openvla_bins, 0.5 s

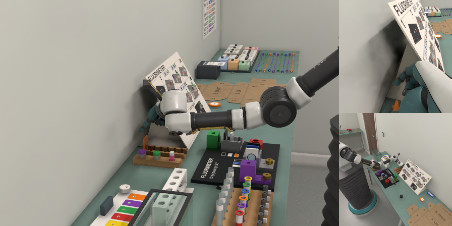R -82 38 1591, -60 63 50, 30 -40 87, 33, tips 15 14 125, 15 80 125, 6 43 74, -10 40 66, -21 39 60. Base. Camera 670, -3 -94 -34

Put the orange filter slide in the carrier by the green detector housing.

128 139 131 128 128 128 87 128 128 128 128 128 128 128 128 128 128 128 128 128 128 128 128 128 128
